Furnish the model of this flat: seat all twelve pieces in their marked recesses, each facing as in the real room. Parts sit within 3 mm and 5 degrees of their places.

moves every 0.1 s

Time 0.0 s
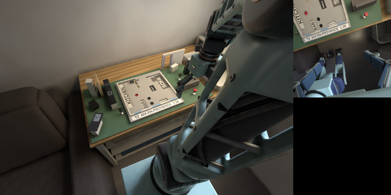C551 R554607343500600499593501536138e528498268

R500500500500500500460
R502503505500503500460
R505508513500507500460
R509514524500513500460
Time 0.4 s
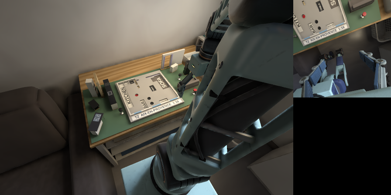C551 R555609347499600499596501529110e527498273

R511519533500518500464
R514523540500522500500
R515525543500524500500
R515524543501524499500
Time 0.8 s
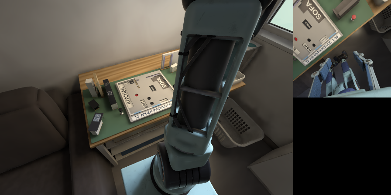C551 R561619363499600498600501496081e524502296

R516524543501524499500
R516525543501524500500
R516525544501524500500
R516525544501525499500
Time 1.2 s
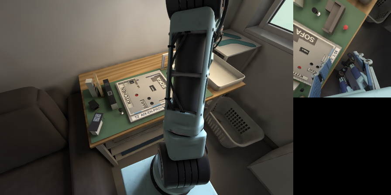C551 R567629380499600498594500465081e524514319

R515524543501524499500
R516525544502524500500
R516524544502524500500
R516524543501524499500
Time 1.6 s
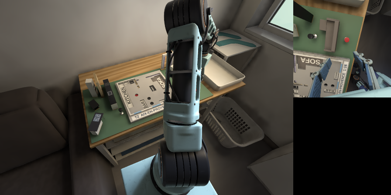C551 R574640398499600498575500434081e527530337

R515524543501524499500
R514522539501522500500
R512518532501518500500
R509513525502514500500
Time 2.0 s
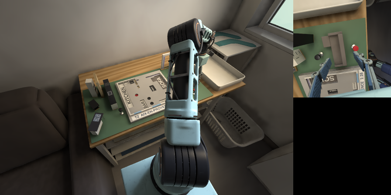C551 R580650416499600498549498413081e533549349

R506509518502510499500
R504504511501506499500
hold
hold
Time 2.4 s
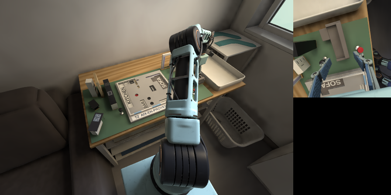C551 R582652420500600499542499409081e535555351

R500500500
hold
R505500502
R512500505
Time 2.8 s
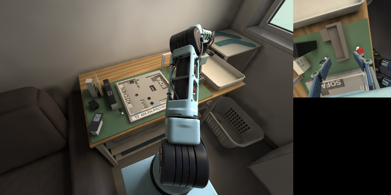C551 R583652421500600499542499409081e536555351

R519500509
R523500513
R522501512501500501500
R517501508
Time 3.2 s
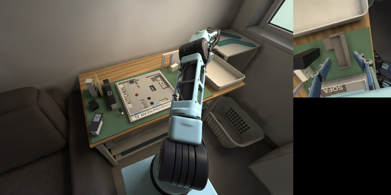C551 R591652425500600499542499409081e546565352

R509500504
R503500502
hold
hold
R500501500
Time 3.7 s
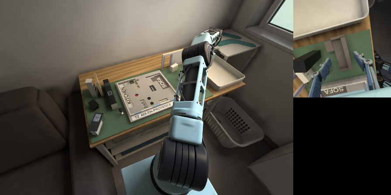C551 R594653426499600499542500409081e549568352

R499510501
R499520501
R499528501
R500530501
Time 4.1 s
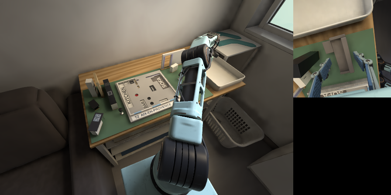C551 R593658426499600499542500409081e549571353

R500527501
R501520500
R501512500
R500506500
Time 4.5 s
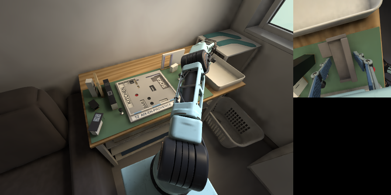C551 R593668426499600499542500409081e550577353

hold
hold
hold
R500500500500500500460
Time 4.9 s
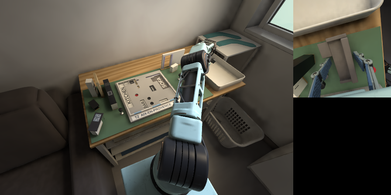C551 R593669426499600500542500409081e550577354

R500500500500500500460
R500500500500500500460
R500500500500500500460
R500500500500500500460
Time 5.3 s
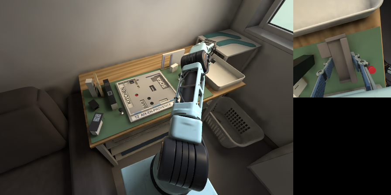C551 R593669426499600499542500409059e550577354

R500500500500500500490
R500500500500500500490
R500500500500500500490
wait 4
R499491500
R497481500500499500500
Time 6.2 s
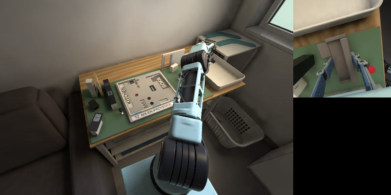C551 R593668426499600499542500409059e550576353

R491469498500494500500
R483464494500488500500
R471468487500480500500e465454495
R462477479500474500500e460451492
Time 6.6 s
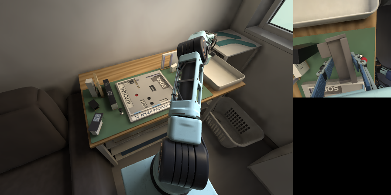C551 R588657424499600500553500415059e541561352

R456487475499471499500e462453487
R456494476499469499500e469461485
R456499482499469500500
R457501490499470500500
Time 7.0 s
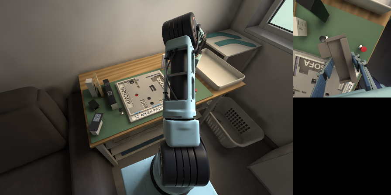C551 R567652414500600500587500452059e526543346

R457502501499469500500
R457502511499469501500
R458502520499470501500
R458502526500470500500
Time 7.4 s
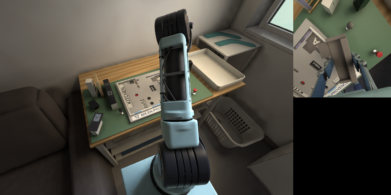C551 R549653418500600499600500496059e521542346

R460503528501471500500
R464505526501473501500
R472510519501479501500
R481514510501486500500
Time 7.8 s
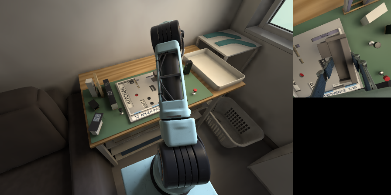C551 R535655428500600499595501532059e518550350

R490514504501493500500
R496512501
hold
R501502499500500500500
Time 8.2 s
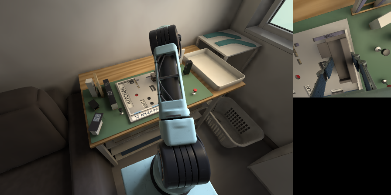C551 R531661429500600499591500541059e517553351

R500499500
hold
R500499500
R501502499
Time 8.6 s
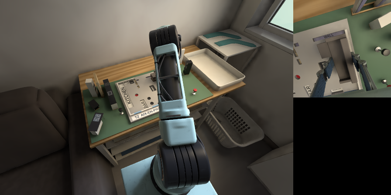C551 R531661429500600499591500541059e517553351

R501505499
R500506499
R499506499
R500505499
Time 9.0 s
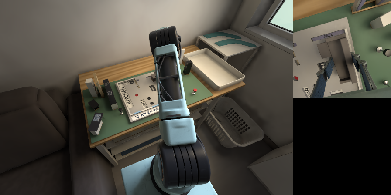C551 R531664429500600499591500541059e517554351

R500505500
R500505500
R500505500
R500503500
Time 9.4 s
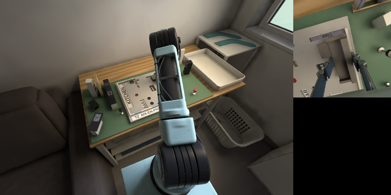C551 R531666429500600499591500541059e517556352

R500502500500500500500
hold
hold
R500502500500500500515
hold
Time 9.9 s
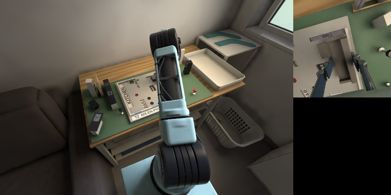C551 R531666429500600499591501541060e517556352

hold
hold
hold
hold
R500494500
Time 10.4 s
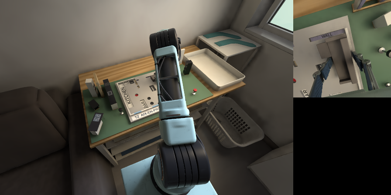C551 R531667429500600499591501541074e517556352

R500483500
R499471499
R496461497500501500500e493478490
R487465488500502500497
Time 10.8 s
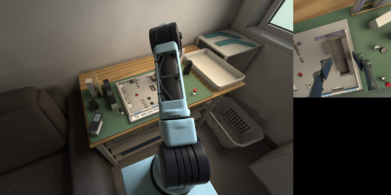C551 R531658429500600499591500541074e516550349

R472479474500504500500
R463493466499505500500
R460498464499506500500
R461501463499506500500
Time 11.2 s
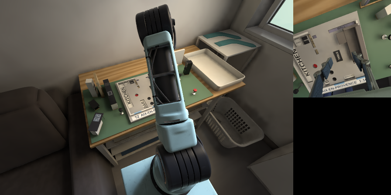C551 R516650416500600500594500534071e506536340

R460501462499506500500
R461501463499506500500
R461501464500505500500
R461501464500505501500
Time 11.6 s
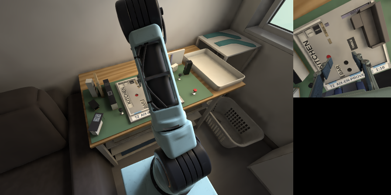C551 R499650400500600500597500525071e497527329

R460501462499506501500
R461501463499506500500e479490476
R461501464499506500500e479492476
R460502463499506500500e481492476
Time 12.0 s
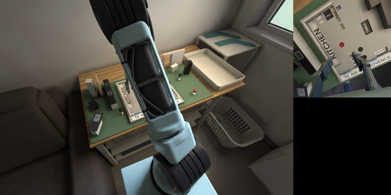C551 R482651384500600500599500516071e488521318

R462501463499506500500e484492477
R460501463499505501500e484493476
R460501463499505501500
R461501463499506500500
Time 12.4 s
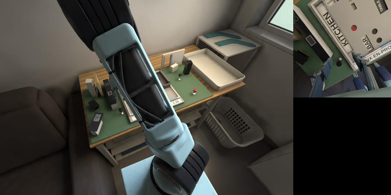C551 R465651368500600499600500508071e481519308

R461501463500506500500
R460502462500506500500
R461501463499506500500
R462501464499506501500
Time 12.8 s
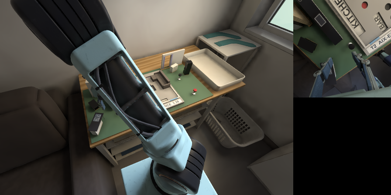C551 R448652352500600500600499498071e474518297

R463501465500505501500
R466501467500505500500
R470501472499504500500
R477501478499503501500
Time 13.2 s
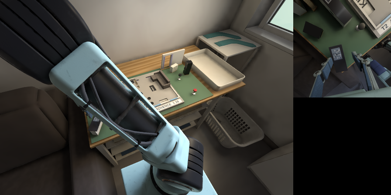C551 R435652339500600500600500492071e469519288

R484501485499502501500
R491500491500502500500
R496500497500501500500
hold
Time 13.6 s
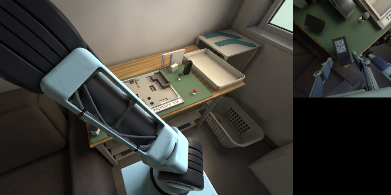C551 R429652333500600500599500488071e468519285

hold
hold
R502505500500499500500
R504511500
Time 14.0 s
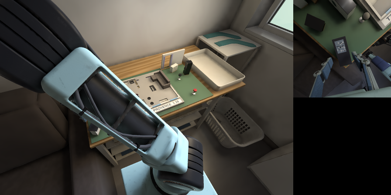C551 R429653333500600499599500489071e467519286

R503515500
R501516501500500500500
R500515500
R500511500
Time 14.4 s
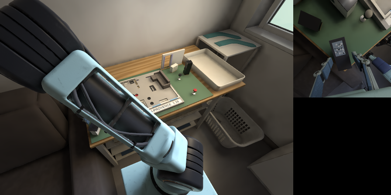C551 R430660333500600499599500489071e465522288

R500506500
R500503500
hold
hold
R500500500500500500460
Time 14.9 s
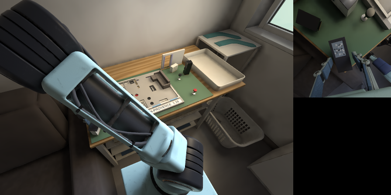C551 R430661333500600499599500489071e464523289

R500500500500500500460
R500500500500500500460
R500500500500500500460
R500500500500500500460
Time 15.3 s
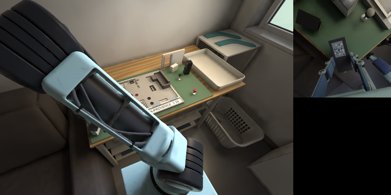C551 R430662333500600499599500489051e464523289

R500500500500500500490
R500500500500500500490
R500500500500500500490
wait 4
R501490500
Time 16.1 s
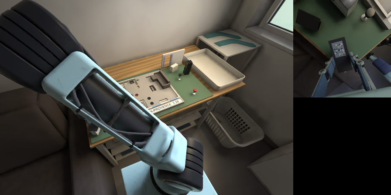C551 R430661333500600499599500489050e464523289

R503478501500499500500
R511467506500497500500e518483491
R521463513500495500500
R532469520500493500500
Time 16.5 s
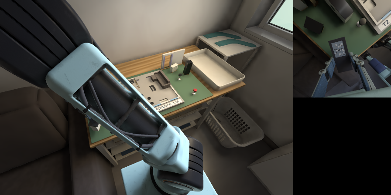C551 R435649336500600499600500494050e472516286

R540478526500491500500
R545487529500490499500
R546493529500490499500
R547498529500490499500
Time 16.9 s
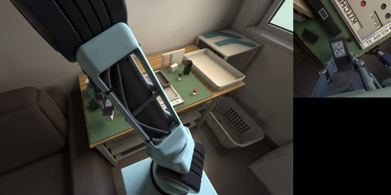C551 R450642346500600499600500506050e483511292

R546499529500490500500
R547500530500489500500
R547499530500489499500
R546499529501489499500
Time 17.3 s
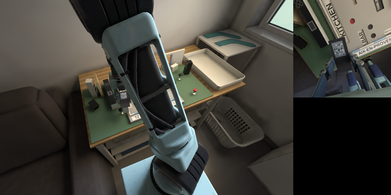C551 R473642360499600498597501524050e491510300

R546501529501490500500
R545505529500490500500e510506522
R541511527500491499500
R530519520501493499500
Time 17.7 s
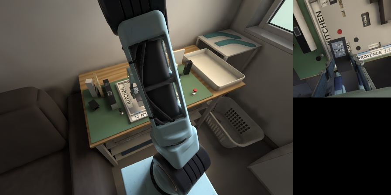C551 R493644373499600498592501538050e496513310

R518524512501496500500
R509522505
R502515501
R500508500
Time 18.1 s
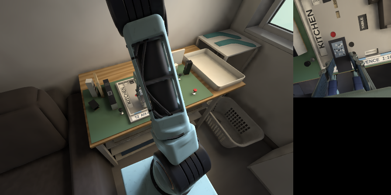C551 R498653376499600498591501541050e496517317

hold
R499499500500499500500
hold
hold
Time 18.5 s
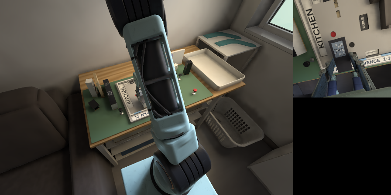C551 R497654376500600499591501542050e496518318

R500502500500501500500
R500504499
R500505499
R500505500500500499500
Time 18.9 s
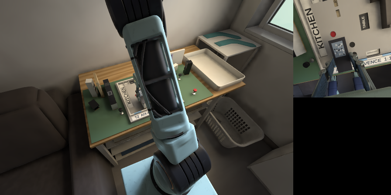C551 R497655376500600499591501541050e496518319

R500505500
R500506500
R500506500
R500508501
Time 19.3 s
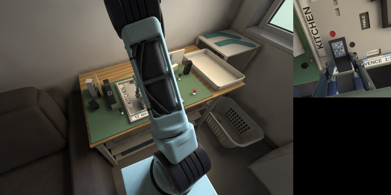C551 R497658376500600499591500541050e495520320

hold
hold
R500501501501500500516
hold
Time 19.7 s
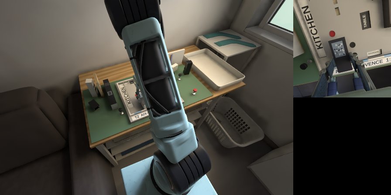C551 R497659376500600499591500541051e495520321

R500501500
hold
R500498500
R500489500
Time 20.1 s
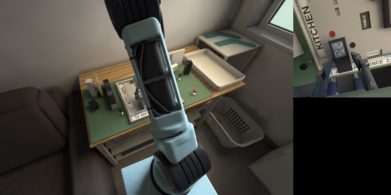C551 R498659376500600499591500541066e495520320

R499478500499497500500
R491473502499485500500
R481474506500472500484
R473480509500461500500
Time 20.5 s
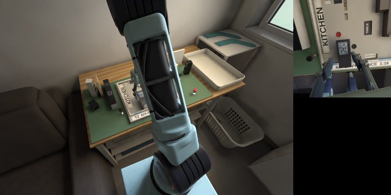C551 R493648377500600499580501560066e497516315

R470485509500455500500
R469488510500453500500
R468488510500453500500
R468489510500452500500e498504504
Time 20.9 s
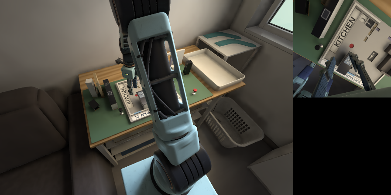C551 R480642381501600499523501597050e498516316

R468489510500452501500e498504505
R469488510501452501500
R469488510501452501500
R468489510500452500500
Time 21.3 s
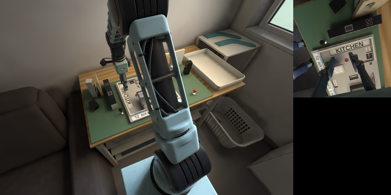C551 R468638385500600499461501592050e497518319

R468489510500453500500
R469491510501453500500
R468493510501452501500
R468499510500452501500
